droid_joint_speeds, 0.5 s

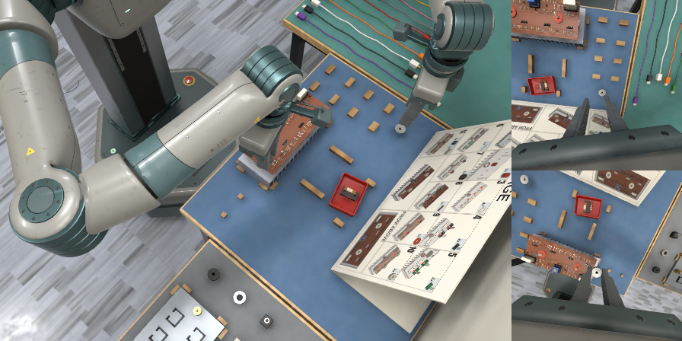R joints 94 31 -84 111 95 -96 -114, 550 -112 137, 1 -1 -100, 23 -97 1, 22. L joints 90 27 -82 78 88 -98 66, 707 168 118, 0 0 -100, -26 96 1, 35. Torso joints 617. Base. Camera 767 -410 920, -25 31 -92, 76 65 0

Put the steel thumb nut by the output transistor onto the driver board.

[-0.05, -0.11, 0.00, 0.12, -0.03, 0.02, -0.57, 1.00, 0.01, 0.00, 0.00, 0.00, 0.00, -0.01, 0.00, 0.72, -0.005, 0.000, 0.000, 0.000]
